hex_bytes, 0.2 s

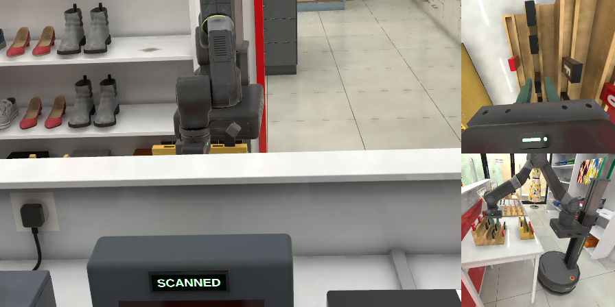R -103 669 1359, 0 100 0, -11 0 -99, 26. Base. Camera 751, -2 40 92, 100 5 0

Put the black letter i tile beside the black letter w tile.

7FF801808800800800EFB800800800
